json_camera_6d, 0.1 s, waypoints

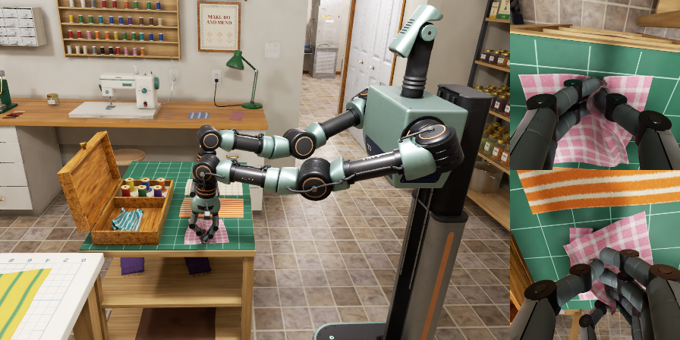R -175 117 1347, -12 94 33, 99 12 3, 0, tips 0 0 143, 12 13 146, -12 11 146. L -161 207 1275, -9 90 42, -99 -3 -14, 0, tips 0 7 146, 12 -4 148, -12 -4 147. Base. Camera 1582, 3 -92 -40
{"right": {"position": [-0.175, 0.117, 1.347], "rotation": [0.007, -0.330, 0.944, 0.993, 0.117, 0.033], "gripper": 0.000, "thumb": [0.000, 0.000, 0.143], "index": [0.012, 0.013, 0.146], "middle": [-0.012, 0.011, 0.146]}, "left": {"position": [-0.161, 0.207, 1.275], "rotation": [0.116, 0.429, -0.896, -0.989, -0.029, -0.142], "gripper": 0.000, "thumb": [0.000, 0.007, 0.146], "index": [0.012, -0.004, 0.148], "middle": [-0.012, -0.004, 0.147]}, "base": [0.000, 0.000, 0.000]}

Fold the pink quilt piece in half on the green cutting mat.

{"right": {"position": [-0.175, 0.117, 1.347], "rotation": [0.007, -0.329, 0.944, 0.994, 0.107, 0.029], "gripper": 0.000, "thumb": [0.000, -0.001, 0.143], "index": [0.012, 0.012, 0.145], "middle": [-0.012, 0.010, 0.145]}, "left": {"position": [-0.161, 0.207, 1.275], "rotation": [0.116, 0.429, -0.896, -0.989, -0.029, -0.142], "gripper": 0.000, "thumb": [0.000, -0.008, 0.139], "index": [0.012, 0.010, 0.141], "middle": [-0.012, 0.006, 0.142]}, "base": [0.001, 0.000, 0.000]}
